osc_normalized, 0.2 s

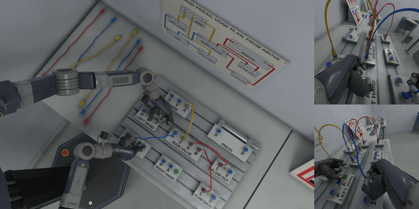R 394 -42 70, 69 26 -68, 36 -93 0, 0, tips 19 37 105, 20 49 105, 7 44 66, -10 41 60, -21 41 54. L 510 -28 50, -54 -46 -71, -72 68 11, 13, tips 17 -27 106, 17 -67 108, 6 -43 74, -10 -41 66, -21 -39 59. Base. Camera 423 -157 1237, 10 17 -98, 87 -50 0

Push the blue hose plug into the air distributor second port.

[0.001, 0.008, 0.102, 0.000, 0.000, 0.000, 1.00, 0.000, 0.000, 0.000, 0.000, 0.000, 0.000, 0.000, -0.001, 0.011, 0.000, 0.000, 0.000, 0.005, 0.000, 0.013, 0.001, -0.003, -0.001, 0.000, 0.000, 0.000, 0.72, 0.000, 0.000, 0.000, 0.000, 0.000, 0.000, 0.000, 0.000, 0.000, 0.000, 0.000, 0.000, 0.000, 0.000, 0.000, 0.000, 0.000, 0.000]
